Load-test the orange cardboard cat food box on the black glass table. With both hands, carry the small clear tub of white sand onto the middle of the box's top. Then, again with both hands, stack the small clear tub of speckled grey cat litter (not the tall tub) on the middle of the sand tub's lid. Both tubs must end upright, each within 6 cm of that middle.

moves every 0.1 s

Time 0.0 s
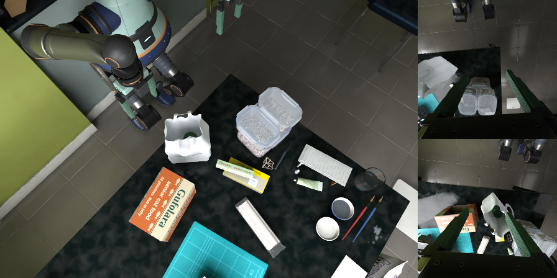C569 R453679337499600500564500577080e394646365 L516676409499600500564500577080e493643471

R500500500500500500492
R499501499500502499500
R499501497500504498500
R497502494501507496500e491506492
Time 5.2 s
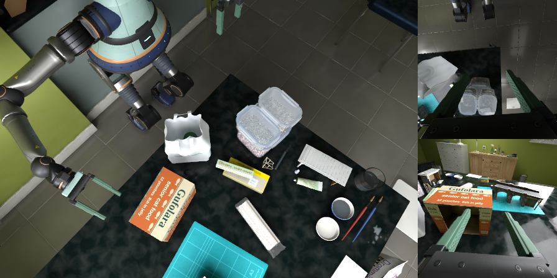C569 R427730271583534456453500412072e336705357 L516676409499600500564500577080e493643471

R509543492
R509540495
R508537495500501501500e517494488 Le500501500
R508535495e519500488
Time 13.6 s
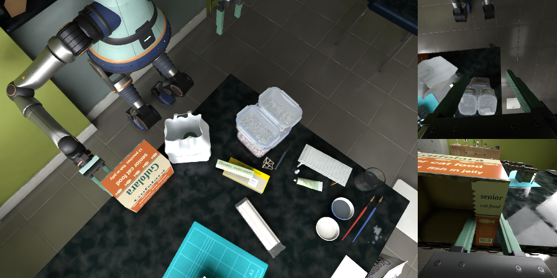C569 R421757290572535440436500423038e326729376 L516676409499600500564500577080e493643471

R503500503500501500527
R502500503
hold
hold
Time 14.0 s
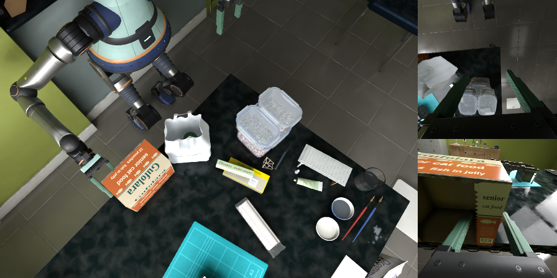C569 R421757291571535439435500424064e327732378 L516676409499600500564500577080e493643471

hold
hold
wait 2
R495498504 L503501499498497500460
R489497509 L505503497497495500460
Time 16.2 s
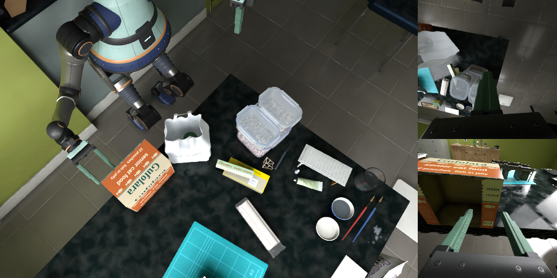C569 R411751303572535441437500423058e351766399 L524680405500599484541515590000e500645478

R507473518502492504460 L515506493492487501500e511503511
R512468520503491504460 L517507492490485501500e513505513
R516469519503492503460 L517507491490484501500e511504514
R520473520502494503464 L517506492490484500500e508501512
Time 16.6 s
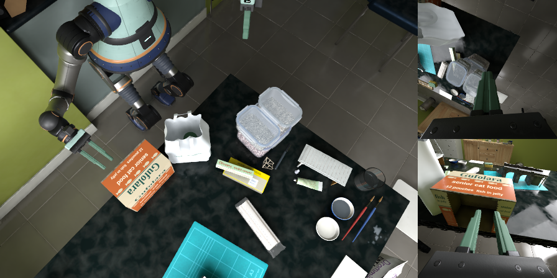C569 R416738311577542451446500416022e348761391 L531683401504596471519528594000e504647482

R523475522502494502500 L518506492490484500500e507502512
R524478523502494502500 L517506493490484501500e509505511
R525480523501494502500 L517507492491485501500e510506511
R526482524501494502500 L517507492491485501500
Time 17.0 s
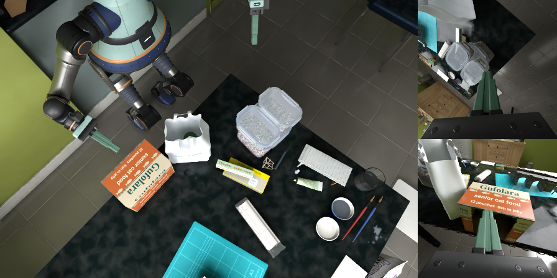C569 R425730320578545457452499412000e347756382 L538685399511591461499540592000e508648487

R527483525501494502500 L518506493490484501500
R527484525501494502500 L518506493490484500500e506504509
R527484525501495501500 L518506493490485500500e507506508
R527484526501495501500 L517507492490485501500e506505506
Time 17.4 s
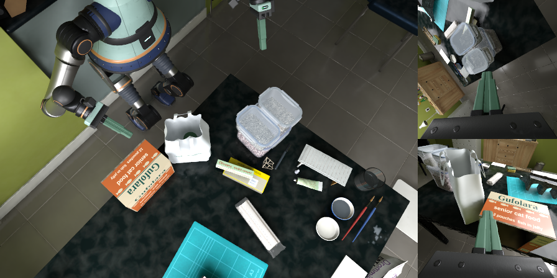C569 R438722332580548465460500408000e347750371 L547689395521584451476553581000e511650491

R528484526501495501500 L518507493491484501500e507506505
R528485525500495501500 L517507493491485502500e507507503
R529486525500495501500 L517507493490487504500
R531487525501494501500e511468471 L516508493489489508500
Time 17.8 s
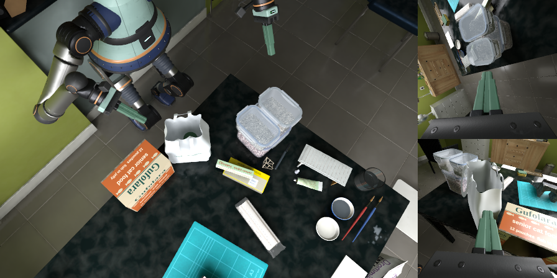C569 R450716343581551470466499406000e350738359 L554692392528578445457562566000e513653492

R531489524501494501500e515468473 L514507493489492512500
R532492522501494501500e522473476 L513507493489493513500
R533494521501495501500e533486479 L513506493489493513500
R534495519501497499500e545499485 L513506493489493513500
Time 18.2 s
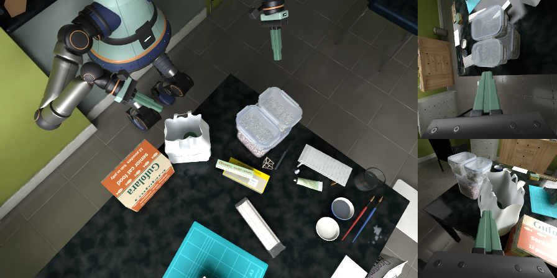C569 R463713352582553476472499404000e360726348 L560694389520573435438561550000e518659493

R536497518 L514507493489493512500
R537499516500500497500 L514508493489493512500
R537501515499500496500 L513507493489493513500
R537503513499501496500 L513507493489493513500
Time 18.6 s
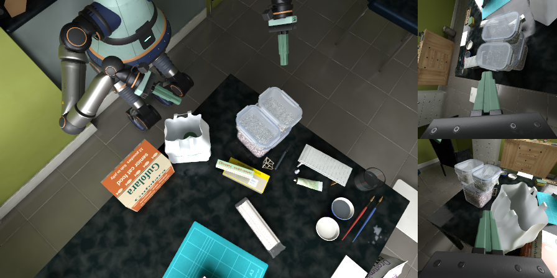C569 R479713359584549476472500404000e380730346 L566697386514565425423554533000e522666493

R537505511499501497500 L513507493489493513500
R537507509499501497500 L514507493489493513500
R537509508499501497500 L514506493488493513500
R536510507499501497500 L514507493489493512500
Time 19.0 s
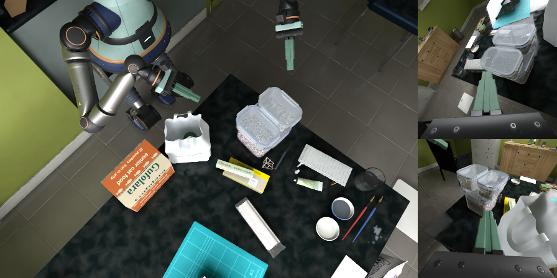C569 R493716363585546474471500404000e396734349 L571700383511556418412544518000e526674493

R537510507499502496500 L514507494489493512500
R536510506499502496500 L513506494489493512500
R536510506499501496500 L512506494489493513500
R536511506499501496500 L512507494489493513500
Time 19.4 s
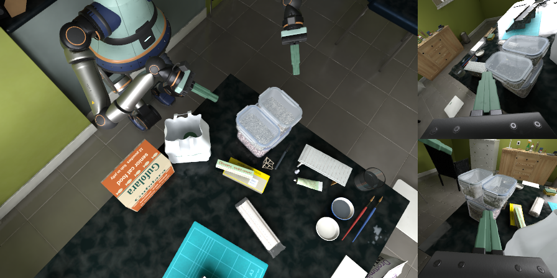C569 R511721366587540471469500405000e407737354 L577703380511542410403525500000e528681492

R533513505499502496500 L511508495489493513500
R529514504e514501507 L510507496488492513500
R523514502e508488496 L510508495489493512500
R516515499e500483489 L511513494491494510500
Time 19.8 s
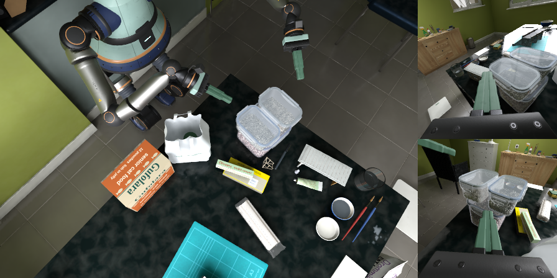C569 R523727367587537469467500406000e413737357 L582707378514530405401506487000e530689492

R509516497500499500500e495483488 L511522494493496507500
R504513497e494485489 L508535494496498504500
R502509498e496488492 L505544494
R501505498e498494496 L501543496
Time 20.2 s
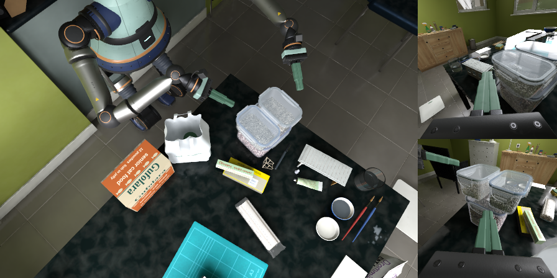C569 R525732366588537470467500405000e412731352 L585722376515526405401500484000e530700488

Re499498498 L498534497
L497525498
L498517499
hold
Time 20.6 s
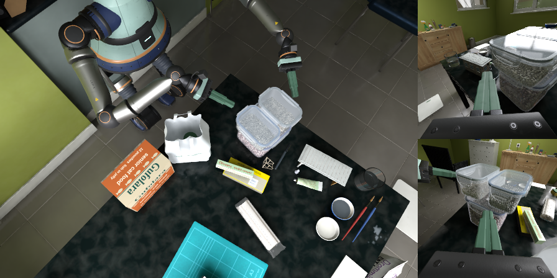C569 R525732365588538470468500405000e412730352 L584732375515526405401500484000e529708487

L500502500
hold
hold
R503502497 L500500499
R507504492 L499500499
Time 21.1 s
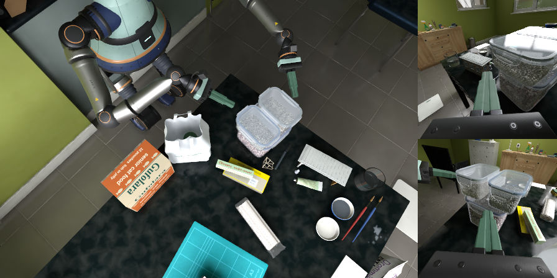C569 R525732365588537470468500405000e412730352 L584732375515526405401500484000e529708486

R510506489 L498500498
R512505487 L498501498
R511504487 L497501498
R510502488 L497501498
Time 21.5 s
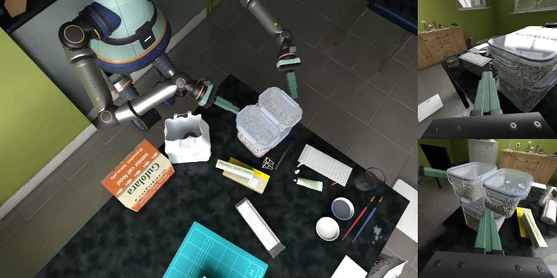C569 R530734360588538470468500405000e413730353 L583732374515526405401500484000e529708486

R509500490 L497501498
R509500491 L497501497
R510500489 L497501497
R511500488 L497501497
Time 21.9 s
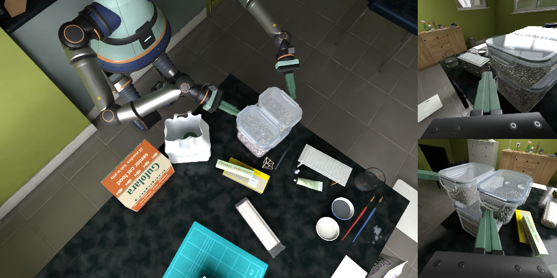C569 R534734355588538470468500405000e415729353 L582733373515526405401500484000e529708486

R511500487 L497501497
R511500488 L496501497
R510500488 L497502497
R509500490 L497501497
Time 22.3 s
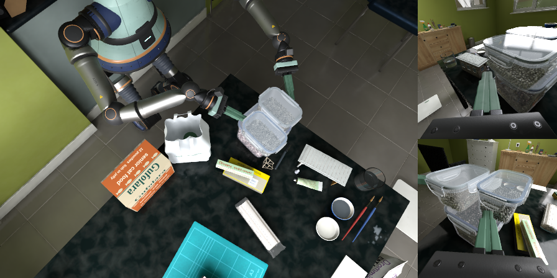C569 R539734350588538470468500405000e418727354 L581733372515526405401500484000e529708486

R508500491 L497501497
R506500495 L498501498
R503500502 L498501498
R503500509 L498501498
